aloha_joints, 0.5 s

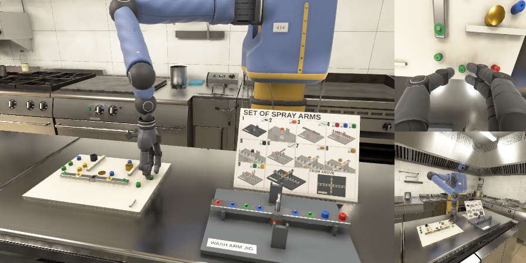R joints 92 62 -122 98 -60 -3 -54, 680 -534 49, 0 0 -100, -100 3 0, 24, tips 0 -24 177, 15 22 178, -15 22 178. Torso joints 901. Base. Camera 1563 -193 565, -92 -17 -36, -18 98 0
[1.611, 1.086, -2.131, 1.703, -1.051, -0.052, -0.940, 0.16, 0.000, -0.024, 0.177, 0.015, 0.022, 0.178, -0.015, 0.022, 0.178, 0.901, 0.000, 0.000, 0.000]

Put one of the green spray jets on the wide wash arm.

[1.586, 1.079, -2.131, 1.690, -1.030, -0.059, -0.946, 0.16, 0.000, -0.025, 0.177, 0.015, 0.022, 0.178, -0.015, 0.023, 0.178, 0.901, 0.000, 0.000, 0.000]
